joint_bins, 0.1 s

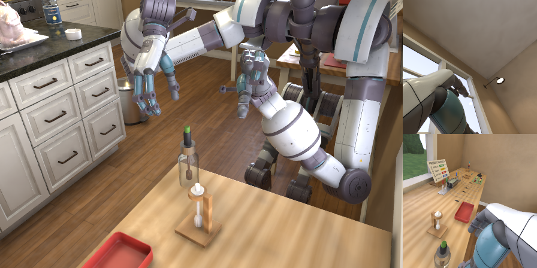R joints 87 44 -31 124 64 -97 55, 667 -144 253, -5 28 -96, 99 12 -1, 72, tips 22 12 153, 30 104 154, 6 105 154. L joints 55 13 -41 135 -75 -67 50, 658 90 348, 92 38 -6, -3 -8 -100, 64, tips 21 0 153, 21 -115 155, 8 -54 93. Torso joints 386. Base. Camera 1212 386 636, -67 -50 -54, -59 80 -1

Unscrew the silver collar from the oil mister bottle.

131 124 123 128 126 129 118 155 128 128 128 128 128 128 128 128 128 126 126 124 129 137 118 147 138 128 128 128 128 128 128 128 128 128 128 128 128 128
